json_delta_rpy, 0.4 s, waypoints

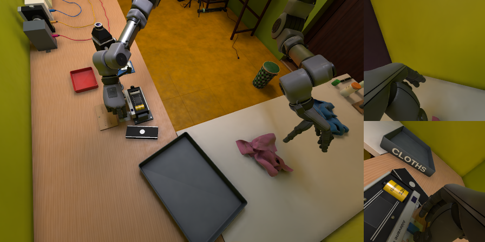R 479 -431 46, 7 -3 -100, 90 44 5, 26, tips 15 26 125, 22 68 125, 5 68 125, -11 40 66, -27 38 59. L 583 275 209, 49 10 -87, -16 -97 -20, 96, tips 15 12 123, 26 -105 124, 5 -106 125, -16 -106 122, -40 -102 103. Base. Camera 845 -187 694, -49 4 -87, -12 99 11

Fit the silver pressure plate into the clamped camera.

{"right": {"position": {"x": 2.6, "y": 4.5, "z": -28.0}, "rotation": {"roll": 1.8, "pitch": 3.7, "yaw": 0.1}, "grip": 0.28, "thumb": {"thumb_x": 0.3, "thumb_y": -0.7, "thumb_z": 0.0}, "index": {"index_x": 0.2, "index_y": 0.4, "index_z": 0.0}, "middle": {"middle_x": 0.0, "middle_y": 0.9, "middle_z": 0.0}, "ring": {"ring_x": -0.3, "ring_y": -0.3, "ring_z": -0.5}, "little": {"little_x": 0.5, "little_y": -0.1, "little_z": -0.5}}, "left": {"position": {"x": 0.1, "y": -0.6, "z": 0.0}}, "base": {"forward": -0.1, "left": -0.2, "turn_left": 0.0}}
